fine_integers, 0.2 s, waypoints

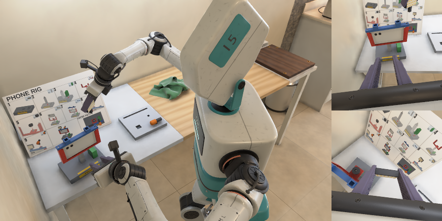R 571 -237 268, 50 -20 -85, -36 -93 1, 57. L 500 38 216, 54 -64 -55, -76 -65 1, 33. Base. Camera 293 639 954, -4 -77 -64, -100 5 0
57101,-23659,26814,28696,-5346,8273,5683,49966,3830,21614,22378,-10230,12002,3266,0,0,0

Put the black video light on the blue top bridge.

59221,-19104,28979,27970,-7143,8192,4683,49955,3824,21628,22357,-10233,11996,3265,0,-8,-1
